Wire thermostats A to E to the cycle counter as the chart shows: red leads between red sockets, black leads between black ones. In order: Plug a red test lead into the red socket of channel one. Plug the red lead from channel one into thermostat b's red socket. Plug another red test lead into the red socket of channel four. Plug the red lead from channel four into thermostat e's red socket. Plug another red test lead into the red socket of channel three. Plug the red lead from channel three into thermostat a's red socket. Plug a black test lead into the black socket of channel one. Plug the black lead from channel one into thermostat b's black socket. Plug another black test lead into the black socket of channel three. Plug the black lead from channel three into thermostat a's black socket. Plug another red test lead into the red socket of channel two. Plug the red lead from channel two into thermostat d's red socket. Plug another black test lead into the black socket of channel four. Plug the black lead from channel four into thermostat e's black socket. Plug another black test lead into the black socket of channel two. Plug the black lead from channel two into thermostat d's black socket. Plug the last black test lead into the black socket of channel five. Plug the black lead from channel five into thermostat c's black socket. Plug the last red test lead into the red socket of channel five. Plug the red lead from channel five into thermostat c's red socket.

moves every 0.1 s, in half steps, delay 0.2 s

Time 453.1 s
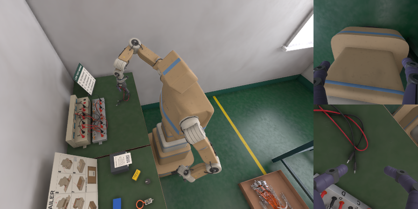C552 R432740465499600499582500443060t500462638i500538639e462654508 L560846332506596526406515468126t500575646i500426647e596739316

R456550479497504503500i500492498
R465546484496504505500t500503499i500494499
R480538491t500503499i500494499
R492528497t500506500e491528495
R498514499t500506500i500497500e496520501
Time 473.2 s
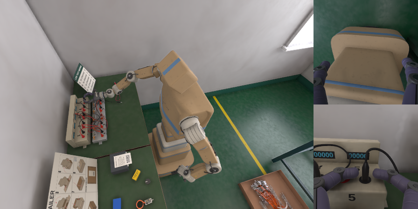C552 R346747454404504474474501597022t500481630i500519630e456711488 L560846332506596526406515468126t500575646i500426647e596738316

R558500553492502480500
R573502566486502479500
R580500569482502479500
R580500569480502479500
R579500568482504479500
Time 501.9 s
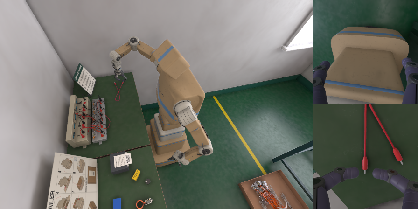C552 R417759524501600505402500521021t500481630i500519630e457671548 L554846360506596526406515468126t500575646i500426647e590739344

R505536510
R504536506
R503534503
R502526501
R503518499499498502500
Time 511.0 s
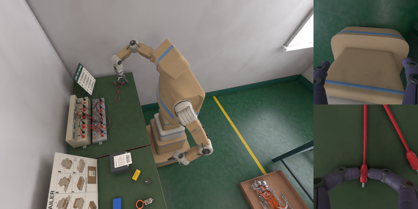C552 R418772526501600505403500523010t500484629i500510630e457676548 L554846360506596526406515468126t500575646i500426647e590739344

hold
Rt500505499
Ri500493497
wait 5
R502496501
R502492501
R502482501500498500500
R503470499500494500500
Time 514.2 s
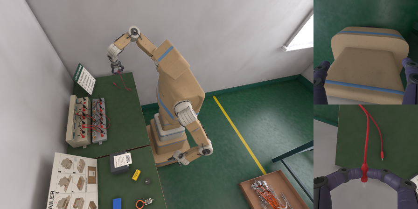C552 R419721513499597525415512449004t500488629i500508630e460639527 L554846360506596526406515468126t500575646i500426647e590739344

R501428477501462496500e533456463
R502428480501462498500t500514491i500477483
R502428480498462499500
R502432482496464499500
R501436484496464501500
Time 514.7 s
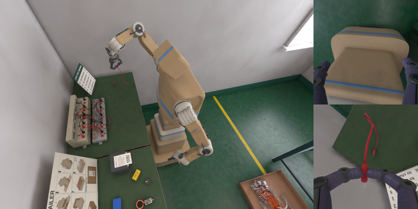C552 R418701507493597525439516422004t500488629i500508630e469626518 L554846360506596526406515468126t500575646i500426647e590739344

R501436484492462504500
R501436484491462508500
R502440486491464508500
R502442486491464510500
R502444486490466511500
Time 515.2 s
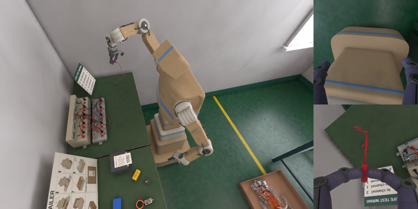C552 R418684502483597515469509405004t500488629i500508630e478620517 L554846360506596526406515468126t500575646i500426647e590739344

R502448488492466512500
R502448488491466514500
R502448486491466514500
R503450484491466516500e513504532
R504454482492468518500e499512540
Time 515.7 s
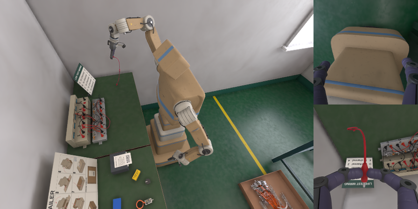C552 R418670497469595499501499400004t500488629i500508630e486617522 L554846360506596526406515468126t500575646i500426647e590739344

R503454484492468518500e498516539
R503456484494468519500e498514533
R504456480493468521500e499516534
R508458477495470522500e500516532
R508460477495470522500e499514529
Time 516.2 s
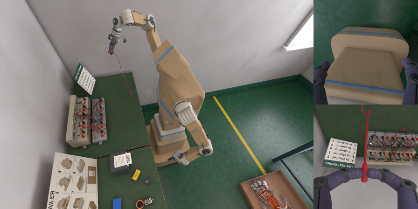C552 R418657492457588481533495406004t500488629i500508630e488619531 L554846360506596526406515468126t500575646i500426647e590739344

R506460475496470524500e499514527
R508462471496470524500e500514525
R511464468498470525500e501514522
R512468464501470523500
R514472456501470523500
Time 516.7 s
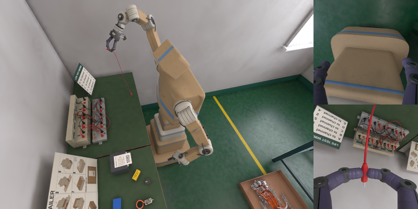C552 R419647484447577464558502419004t500488629i500508630e488623539 L554846360506596526406515468126t500575646i500426647e590739344

R516472451503470524500
R519478443505470523500
R522484434508470521500
R523490423510470520500
R527498418513470519500
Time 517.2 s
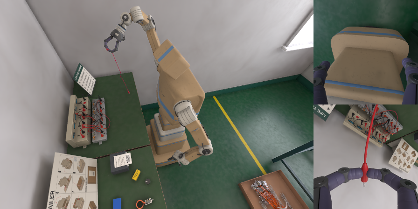C552 R423640470443566451576520438004t500488629i500508630e488625541 L554846360506596526406515468126t500575646i500426647e590739344

R529508413515470518500e477490463
R531516405516470516500i500476482e466492451
R531524405516472514500e470490446
R531530407515472511500
R532538409515472513500
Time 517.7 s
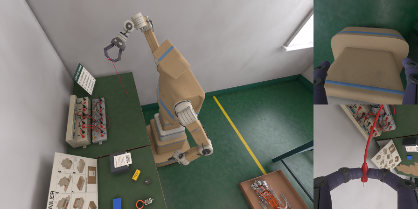C552 R430643446447565445585540465004t500488629i500508630e483622532 L554846360506596526406515468126t500575646i500426647e590739344

R531548413514472515500
R525558424511472518500
R519568435507472523500
R509570453505476529500
R501568471505480531500e477514488
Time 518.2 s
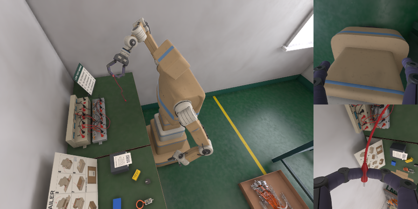C552 R437656422452565441583556493004t500488629i500508630e476621518 L554846360506596526406515468126t500575646i500426647e590739344

R490566486506482534500e477516494
R479560499506486534500e474520496
R470556507508488534500e472522495
R462550513512490533500
R456546517516494535500
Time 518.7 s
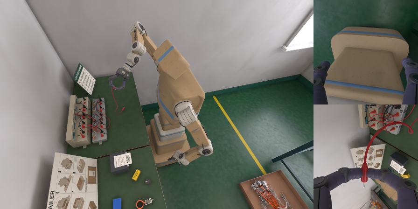C552 R434674416444553436562578510004t500488629i500508630e469625514 L554846360506596526406515468126t500575646i500426647e590739344

R451544520516496535500
R449540521518496533500
R444538524521498532500
R442532523523500531500
R442530523524500529500
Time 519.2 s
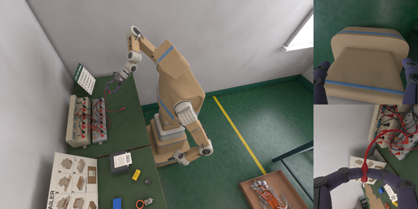C552 R420687420433543440534590527004t500488629i500508630e462632511 L554846360506596526406515468126t500575646i500426647e590739344

R440530522526500530500e480524491
R437530524527500528500e482524492
R441528525525500525500e482524492
R439528524527502528500
R439526524527502526500
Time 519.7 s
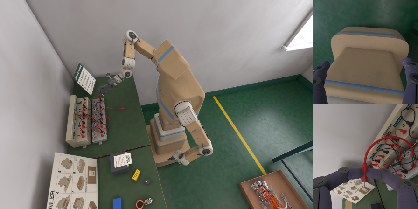C552 R403696426422538449510587548004t500488629i500508630e456639509 L554846360506596526406515468126t500575646i500426647e590739344

R437526524529502526500e479534493
R439524524528502524500e475546500
R439526524528504524500e473554504
R437526524530504525500e474556502
R439528524532504525500e479550499
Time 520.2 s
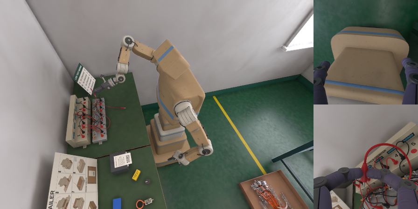C552 R386703432414530460493572570004t500488629i500508630e450647508 L554846360506596526406515468126t500575646i500426647e590739344

R441528525530504523500e482546496
R442530523530504523500e484546491
R440534522531504521500e488544485
R442534521531504521500e488546479
R445540520531504521500e490550473
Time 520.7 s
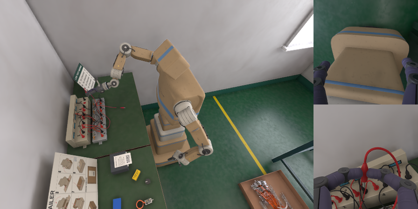C552 R368712438407521471483545588004t500488629i500508630e445661507 L554846360506596526406515468126t500575646i500426647e590739344

R448546518531504521500e491558470
R451556520531504521500e492572466 Le500500500
R458562518530504518500e496580467
R475540511519502513500e499556477
R495510503507500504500
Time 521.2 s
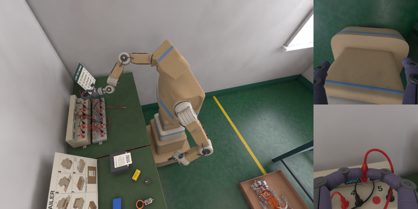C552 R353725444402511481482514597004t500488629i500508630e442676500 L554846360506596526406515468126t500575646i500426647e590739344

hold
hold
hold
R494530504507500504500e502540488
R487558506512502508500e508574477
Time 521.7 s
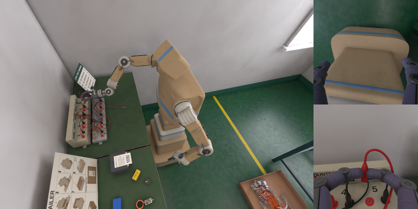C552 R351729444402508482482508598004t500488629i500508630e442682498 L554846360506596526406515468126t500575646i500426647e590739344

R492558506510502508500e511574478
R499538504505500504500
R503518503
hold
hold
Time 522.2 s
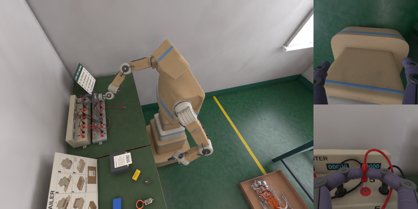C552 R349741445402505483483500599004t500488629i500508630e444695494 L554846360506596526406515468126t500575646i500426647e590739344

R501498503
hold
hold
hold
hold
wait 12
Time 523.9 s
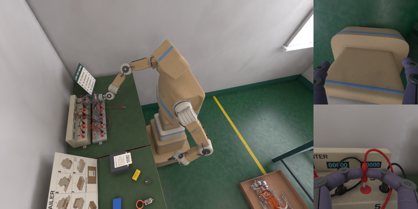C552 R349741445402505483483500599004t500488629i500508630e444696493 L554846360506596526406515468126t500575646i500426647e590739344

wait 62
R503498505501500504500
R501502509499500508500
Re504524499
R501500504
R501504504
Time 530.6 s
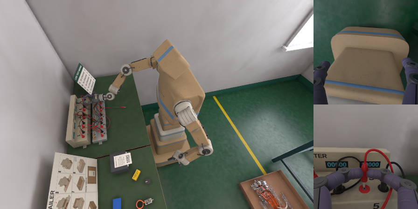C552 R349742446401502483483500599004t500488629i500508630e444697493 L554846360506596526406515468126t500575646i500426647e590739344

R499504502
R497504501
R497504501
R499506502t500515490
R501506503
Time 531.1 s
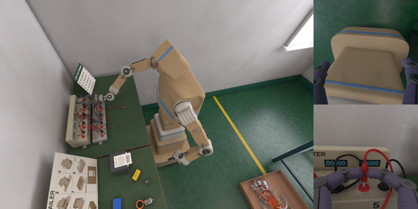C552 R348743446401502483483500599004t500488629i500508630e445700493 L554846360506596526406515468126t500575646i500426647e590739344

hold
hold
hold
R499496502
R499488502
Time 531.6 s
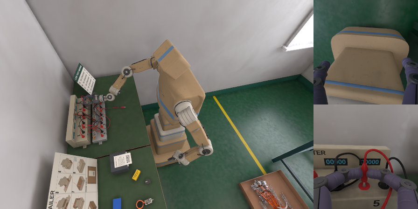C552 R348744446401502484484499599004t500488629i500508630e445701492 L554846360506596526406515468126t500575646i500426647e590739344

R499482504
R501482504
hold
hold
R502496501
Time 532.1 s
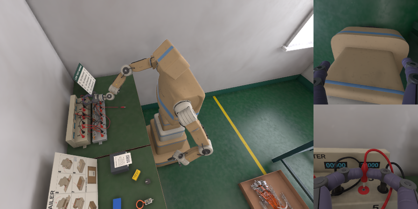C552 R348741446401502483483500599004t500488629i500508630e445699493 L554846360506596526406515468126t500575646i500426647e590739344

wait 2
R503500503
R506502502
R504504501
R499504502
R499504502
